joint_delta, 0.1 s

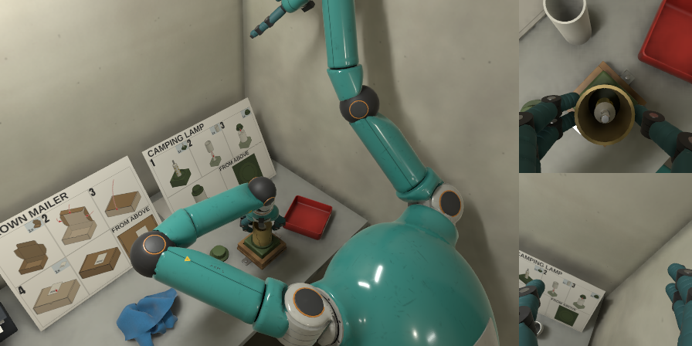R joints 158 16 43 36 -32 -106 55, 636 -134 1421, 79 15 -60, 41 -85 33, 126, tips 0 -75 146, 12 74 147, -12 74 147. L joints 124 66 -78 132 -90 73 -37, 418 57 911, 23 -22 -95, -69 -73 0, 54, tips 0 36 146, 12 -35 147, -12 -35 147. Torso joints 366. Camera -176 568 1864, 56 -47 -69, -64 -77 0

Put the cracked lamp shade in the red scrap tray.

R500500500499500501500500i500500500m500500500 L494497497500490497502482t500497499i500502499m500502499
